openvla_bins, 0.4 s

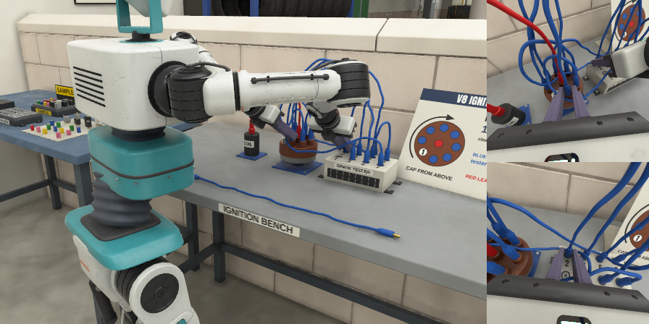R 324 -51 1376, 44 41 80, 81 19 -55, 20. L 151 -89 1389, 65 42 63, 57 28 -77, 21. Base. Camera 521, -1 -94 -34

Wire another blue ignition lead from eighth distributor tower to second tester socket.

124 124 120 128 128 128 41 121 124 121 128 128 128 41 128 128 128
